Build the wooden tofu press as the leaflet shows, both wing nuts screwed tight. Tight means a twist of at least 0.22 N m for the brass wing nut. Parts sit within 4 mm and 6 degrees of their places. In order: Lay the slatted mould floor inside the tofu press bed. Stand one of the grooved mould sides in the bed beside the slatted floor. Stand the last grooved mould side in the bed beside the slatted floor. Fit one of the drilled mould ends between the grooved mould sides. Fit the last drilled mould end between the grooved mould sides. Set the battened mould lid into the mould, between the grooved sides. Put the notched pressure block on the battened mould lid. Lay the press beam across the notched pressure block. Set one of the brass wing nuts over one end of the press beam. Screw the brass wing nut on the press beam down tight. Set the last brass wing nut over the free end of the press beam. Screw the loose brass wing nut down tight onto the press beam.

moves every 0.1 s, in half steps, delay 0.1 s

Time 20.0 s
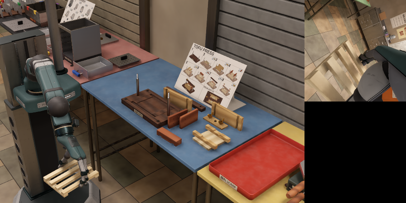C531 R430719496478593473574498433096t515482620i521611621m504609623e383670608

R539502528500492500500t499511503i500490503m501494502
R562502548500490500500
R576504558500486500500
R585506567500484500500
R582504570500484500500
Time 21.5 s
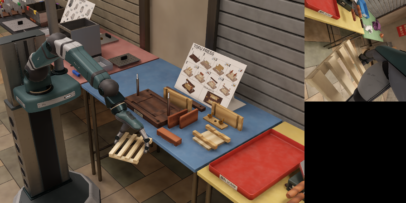C531 R480723544488593466593498464096t515482620i521611621m505610624e398654631

R558504594502484501500
R554506596500484500500
R550506598500484500500
R547504599500484500500
R544506599502484501500
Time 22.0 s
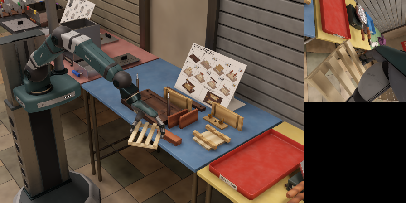C531 R495724567493594465598499478096t515482620i521611621m505610624e402649640

R543506601500484500500
R539506603500484500500
R535506605500484500500
R531504607500482500500i500489504m499493501
R527506606502482501500
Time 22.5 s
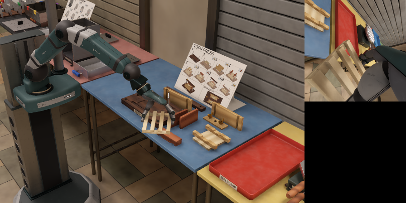C531 R506726595499594465600499494096t515482620i521611621m505610624e404645652

R524506607502484501500
R521506607501484498500
R517506609500482500500
R514504609500482500500
R510506609502482501500
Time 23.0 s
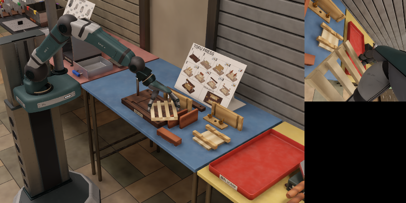C531 R512728623505594465599499510096t515482620i522611622m504609624e404642661

R506508611502482501500
R503506611500482500500
R499504610500482500500
R494506610502482501500
R491506610502482501500
